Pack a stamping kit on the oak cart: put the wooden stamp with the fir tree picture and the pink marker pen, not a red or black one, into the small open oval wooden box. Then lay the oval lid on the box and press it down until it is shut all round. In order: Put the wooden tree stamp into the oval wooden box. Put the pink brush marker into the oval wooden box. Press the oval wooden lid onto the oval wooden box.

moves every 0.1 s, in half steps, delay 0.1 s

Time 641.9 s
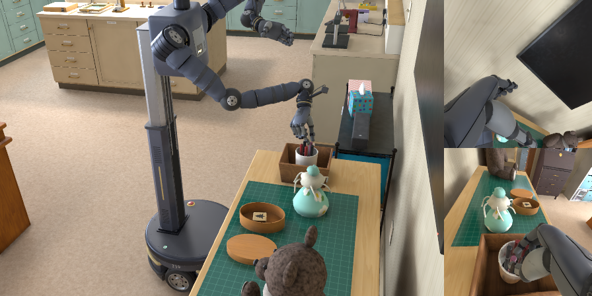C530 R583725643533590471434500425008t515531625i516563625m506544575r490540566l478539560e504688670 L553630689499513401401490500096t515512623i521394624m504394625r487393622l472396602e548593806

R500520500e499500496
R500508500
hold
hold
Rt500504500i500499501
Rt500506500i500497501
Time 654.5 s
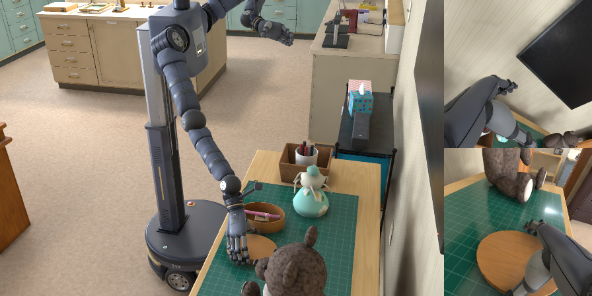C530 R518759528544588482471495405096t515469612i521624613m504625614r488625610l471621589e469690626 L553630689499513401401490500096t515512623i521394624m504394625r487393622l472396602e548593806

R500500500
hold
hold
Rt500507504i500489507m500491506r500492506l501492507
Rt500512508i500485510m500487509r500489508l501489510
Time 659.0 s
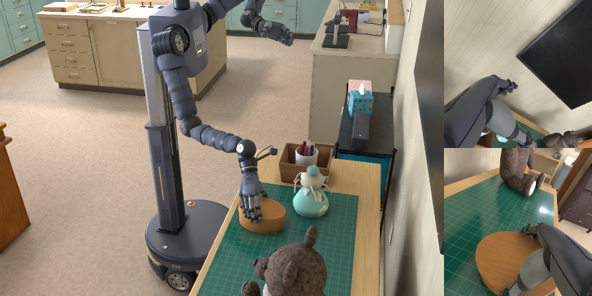C530 R529748565535592484472494404096t515480619i521612621m504612622r488609621l472606601e463709655 L553630689499513401401490500096t515512623i521394624m504394625r487393622l472396602e548593806

R492502501497500492500
R492500501497500492500t495516503r501489503e474502498
R493502503497500492500e473502494
R495504503497500493500
R496506501499500494500t494515503r501488503l501497502
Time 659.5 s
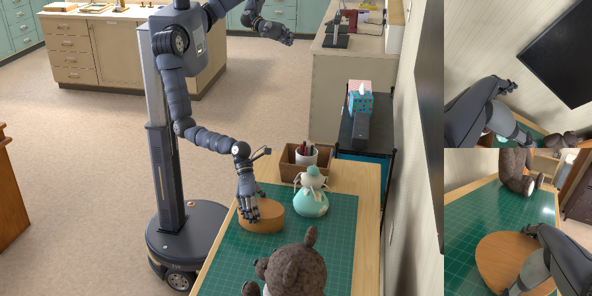C530 R527748565542589481471493404096t516480619i521612621m504612622r487609621l471606602e457710655 L553630689499513401401490500096t515512623i521394624m504394625r487393622l472396602e548593806

R496506501499500496500
R498510502
R500512502
R500510500t493514503l502497502
R500506500
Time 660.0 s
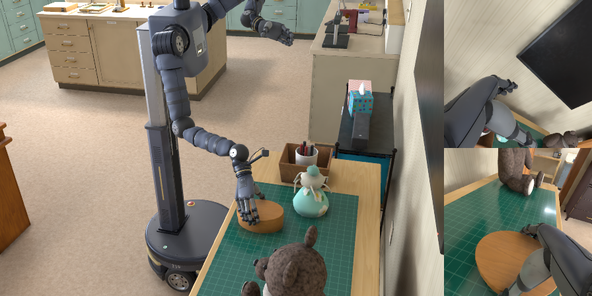C530 R527751566544588480471493405096t516480619i521612621m504612622r487609621l471605602e455710656 L553630689499513401401490500096t515512623i521394624m504394625r487393622l472396602e548593806

hold
hold
R500506500
R500512500
R498512502
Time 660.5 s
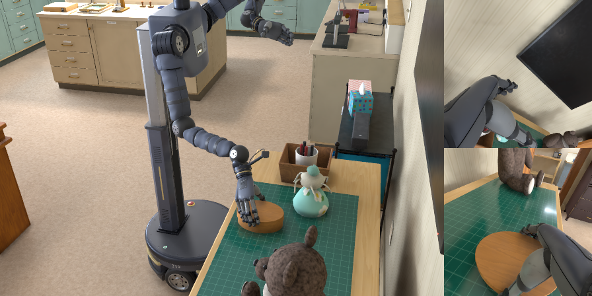C530 R527752565544588480471493405096t516480619i521612621m504612623r487609621l473605602e455710656 L553630689499513401401490500096t515512623i521394624m504394625r487393622l472396602e548593806

R498514502
R500518500
R500520500
R500522502t492515503i497487504m503491501l499497502
R500526502
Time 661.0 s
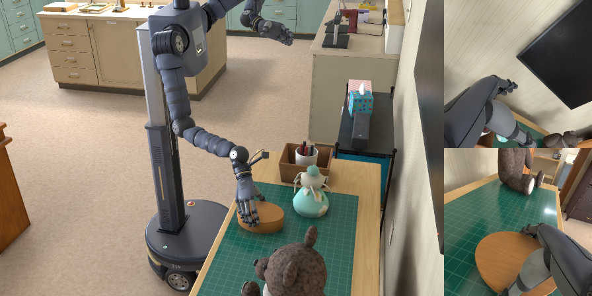C530 R527753565544588480471492405096t517480619i521612621m504612623r488609621l473605602e456710656 L552630690499513401401490500096t515512623i521394624m504394625r487393622l472396602e548593806

hold
R500524502t499522505i499483505m500492501r500495501l499498501
R500516500
R500508500
R500500500
R500494500
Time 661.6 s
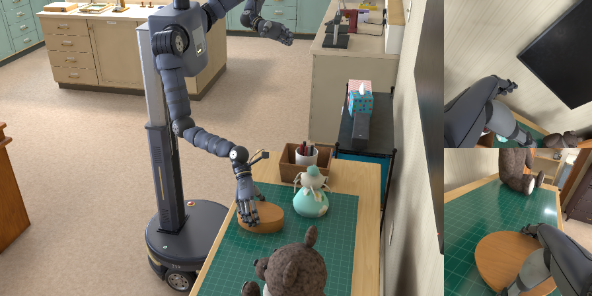C530 R527753566543588480472492404096t519480619i522612621m504612622r488609620l473606601e456710656 L552630690499513401401490500096t515512623i521394624m504394625r487393622l472396602e548593806

R500490502t495521505r500495501l499497502
R500488502
R500490500
R500494500500500498500t494521505m502492502r501496501l501499500
hold
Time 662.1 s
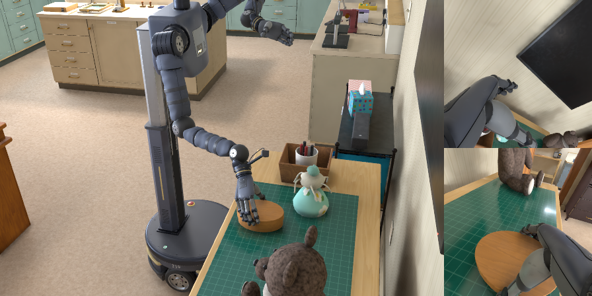C530 R527751566544588481471493405096t518480619i521612621m503612622r487609620l472605602e455710656 L553630689499513401401490500096t515512623i521394624m504394625r487393622l472396602e548593806

hold
hold
hold
R500498500501500508500t494526505i498480506m502491501l501499501
R502500500504500515500t494530505i498477506m502489501r501495502
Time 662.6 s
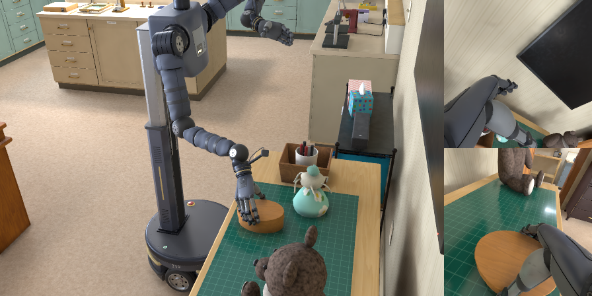C530 R527751566544588481471494404096t518480619i522612621m503612623r487609620l472605602e455710656 L553630689499513401401490500096t515512623i521394624m504394625r487393622l472396602e548593806

R502506500t494531505
R500510500i498475506m502488502r501493502e499498492
R498512500500500502500r501491502l501499501
R498512500
R498514500
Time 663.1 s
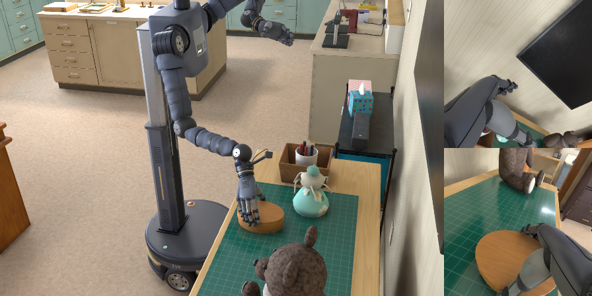C530 R527752566538591482472493404096t517482620i522613621m503613622r487610620l472606601e457710654 L553630689499513401401490500096t515512623i521394624m504394625r487393622l472396602e548593806

R500518500
R500522500
R500526500
R498528500
R498530500t499531505i498476506m500488502r500495502l499497502
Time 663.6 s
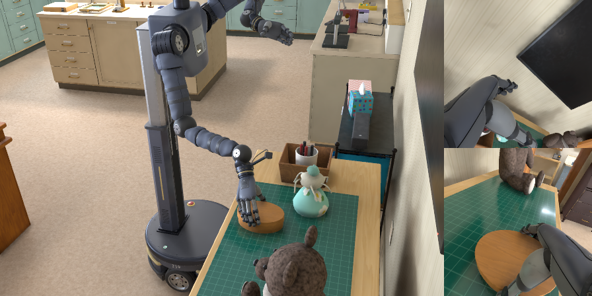C530 R527753566538590481472492404096t518482620i522613621m504613622r488610620l473606601e457709654 L552630690499513401401490500096t515512623i521394624m504394625r487393622l472396602e548593806

hold
R500530498
hold
hold
R500522498
R500514498
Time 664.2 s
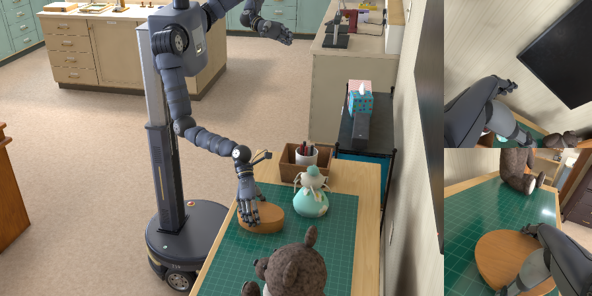C530 R527753566538590481473491404096t520482620i523614620m503613622r488611620l472605602e457709654 L552630691499513401401490500096t515512623i521394624m504394625r487393622l472396602e548593806

R500506498
R498496498
R498492498
R498488500
R500488500i499475507r501493502
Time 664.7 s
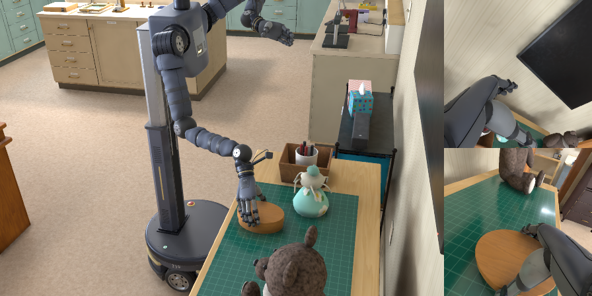C530 R527752566537591482472493404096t520482620i522614620m503613622r487611620l472605602e457710654 L553630689499513401401490500096t515512623i521394624m504394625r487393622l472396602e548593806

hold
hold
hold
R500502500t495529504m502487502
R500506502
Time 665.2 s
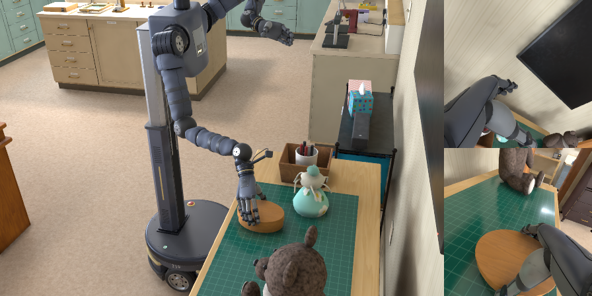C530 R527751565538591482472493404096t521483621i522614620m502613622r487610620l472605602e457710654 L553630689499513401401490500096t515512623i521394624m504394625r487393622l472396602e548593806

R500508502
R500506502
R500504500
R500504500t494529504r502493502
hold
hold
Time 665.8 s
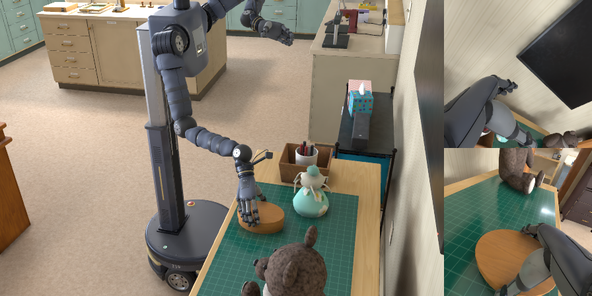C530 R527752566538591481471492404096t520483621i522614620m503613622r487611620l472605602e457710655 L553630690499513401401490500096t515512623i521394624m504394625r487393622l472396602e548593806

Rt497515504i500487505m501493502r501497501l500499501
Rt500501500i499500500m499500500r499500500l499500500
Rt500499499i500501499m500501499r500501499l500501499
Rt500498498i500502498m500502498r500503498l500503498
Rt499497498i500503498m500503497r500504498
Rt497495497i499507494m500507494r500508494l499512490
Rt496491494i499507494m501507494r500509493l500510491
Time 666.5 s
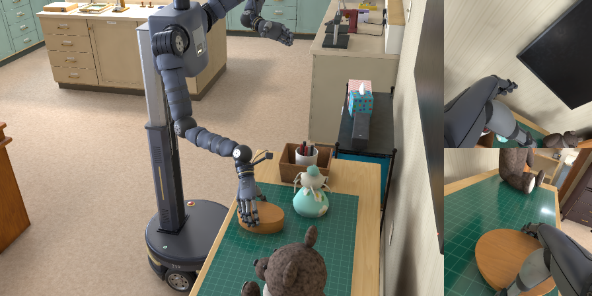C530 R527753566537591482472493404096t521479618i522618618m503617619r487615618l472608600e457710655 L553630689499513401401490500096t515512623i521394624m504394625r487393622l472396602e548593806

Rt498493496i499503497m501505497l500507494
Rt496497497m501501499r501504497l500504497
Rt498500499r501501499l499504496
R500486500i500499500
R500460500i500499500
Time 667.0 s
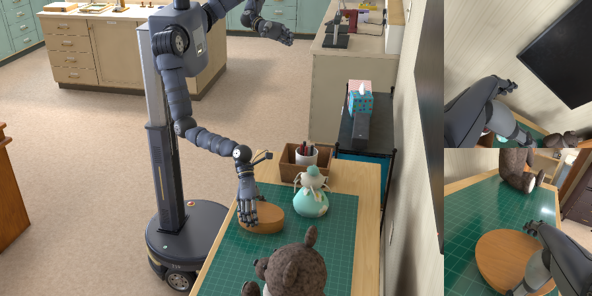C530 R527753566538591482472493404096t515472614i521623614m504622615r488623611l472618591e457710655 L553630689499513401401490500096t515512623i521394624m504394625r487393622l472396602e548593806

R498436502500500498500t501499500
R495426503501500496500e489500494
R490422513499498490500e478504501
R480422523499496480500e463510517
R473424532498496471500e455512530
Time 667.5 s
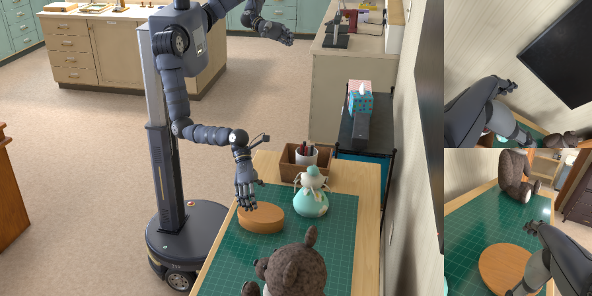C530 R526734568543588482472494404096t515471614i521622614m504622615r488623611l471619590e455710654 L553630689499513401401490500096t515512623i521394624m504394625r487393622l472396602e548593806

R471428534496496469500e450510527
R475436531498496473500e449506515
R480448523499496480500e453502505
R488466514500498486500e464498499
R495488505e480498497
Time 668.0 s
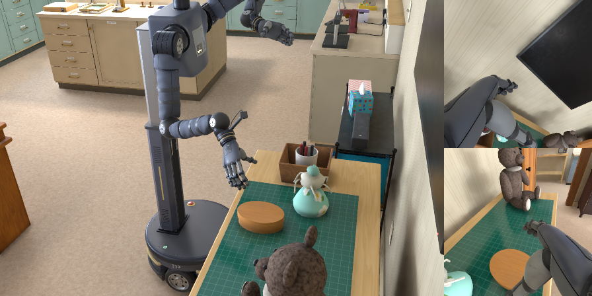C530 R520716575563575482474499403096t515471614i521622614m504622615r488623611l471619590e442712659 L552630690499513401401490500096t515512623i521394624m504394625r487393622l472396602e548593806

R500498502500500498500
hold
R500500500
hold
hold
